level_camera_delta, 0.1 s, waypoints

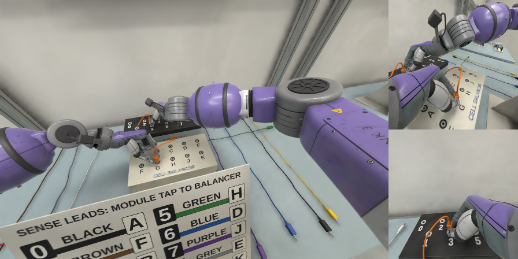R -180 382 425, -64 77 1, 0 -1 100, 1, tips 16 36 124, 16 58 125, 7 45 63, -10 43 56. L -131 376 240, 56 77 -32, -50 0 -86, 0, tips 16 -36 124, 16 -58 125, 7 -44 63, -10 -43 56. Base. Head 0 46. Camera 508, 0 72 70, 100 0 0

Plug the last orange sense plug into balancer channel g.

R499506499500500500500t504526489i505474488m500500501r500499500 L499503499500500500500t503474488i506527487m500500500r500501500 B500500500
